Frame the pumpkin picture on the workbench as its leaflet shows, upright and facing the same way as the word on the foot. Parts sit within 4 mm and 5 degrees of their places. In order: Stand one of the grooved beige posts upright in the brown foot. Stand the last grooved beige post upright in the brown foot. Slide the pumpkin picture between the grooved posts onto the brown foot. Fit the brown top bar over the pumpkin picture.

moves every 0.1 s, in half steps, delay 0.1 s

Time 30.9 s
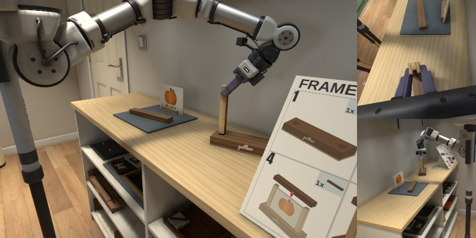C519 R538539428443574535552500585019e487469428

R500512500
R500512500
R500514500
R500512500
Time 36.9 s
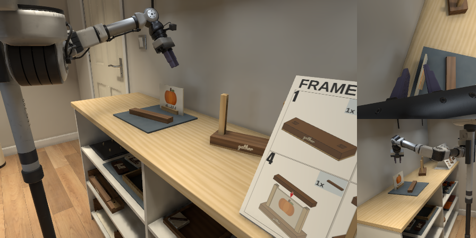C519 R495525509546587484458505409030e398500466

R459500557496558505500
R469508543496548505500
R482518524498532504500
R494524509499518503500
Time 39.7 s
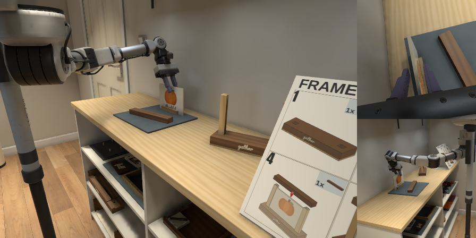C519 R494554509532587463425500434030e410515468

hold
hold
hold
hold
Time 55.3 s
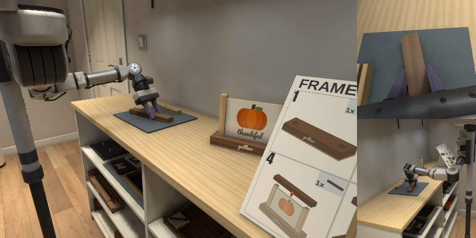C519 R476578484546582466441500420038e376536452

R505452497
R517436486
R534426475
R555420460500498500500
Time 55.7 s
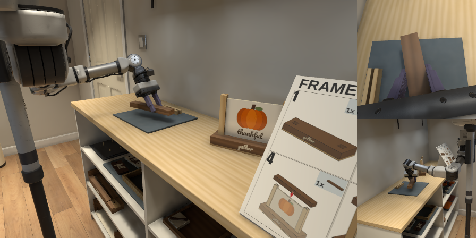C519 R478567483546582466441500420038e376532453

R569418449
R581422441
R587424436500498500500
R592432433
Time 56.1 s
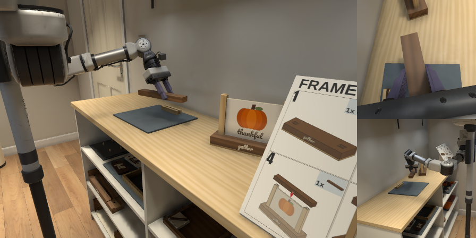C519 R493551473546582467442500419038e382524459

R595438429499498498500
R598444427499498498500
R599446429
R601450427500496500500
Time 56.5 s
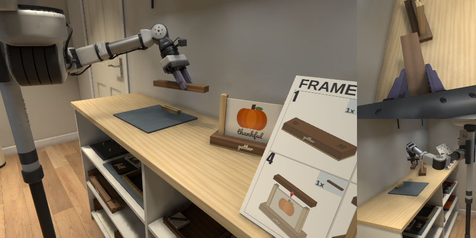C519 R512539458547582468443500418038e396515465

R601454427
R602462426
R604466425502498499500
R606472424500496500500
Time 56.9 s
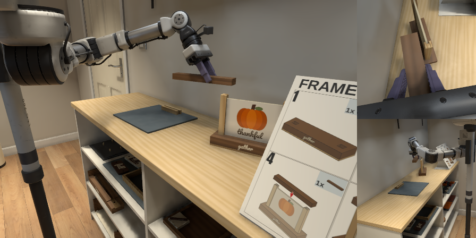C519 R533530444547582468444500417038e415506469

R606476424
R606488424499496498500
R604498425
R596512431502498499500
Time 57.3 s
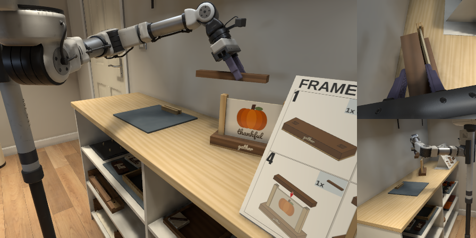C519 R557526426548582469446499416038e443498466

R582524442502498499500
R560532460
R535536477
R516530492
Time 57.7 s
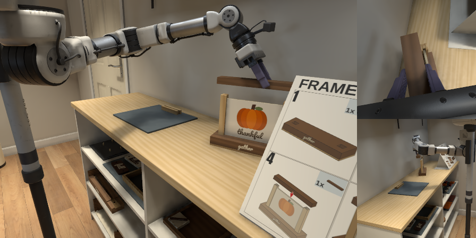C519 R570532417548582470447500415038e456498462

R503520498
R500510500
R498504501
hold
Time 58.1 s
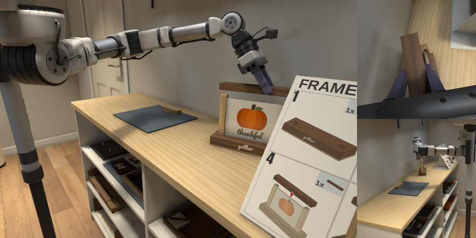C519 R570535416548582470447500415038e457500462

hold
hold
R498500497
R496500493
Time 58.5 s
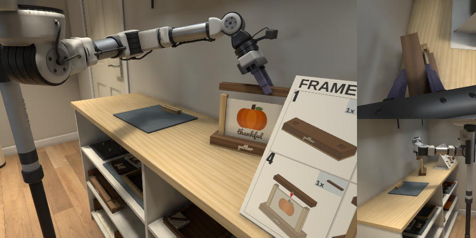C519 R570535416548582470447500415038e457500462

R493502490
R493502490
R492502488
R492502488
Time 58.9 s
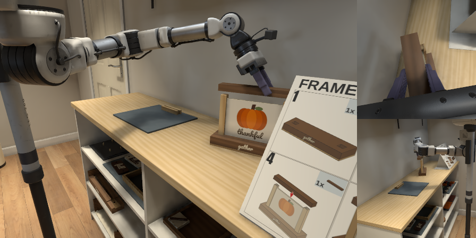C519 R569535415549582470447500415038e456499462

R493502490
R493502490
R493500490500498500500
R493500490
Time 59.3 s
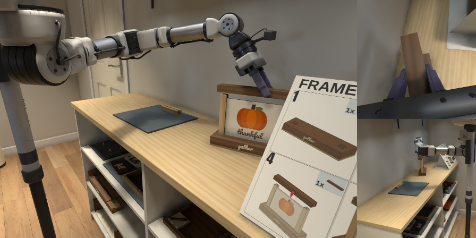C519 R568536412549582470447500415038e456499462

R493502490
R494504492
R497508495
R499510498
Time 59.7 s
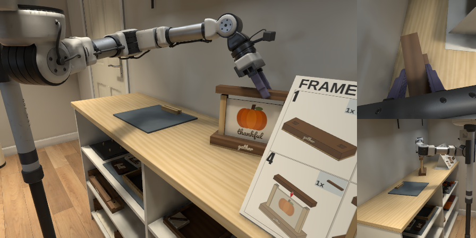C519 R567536410549582471448501415038e455499462

R500512500
R500510500
R500510500
R498512501
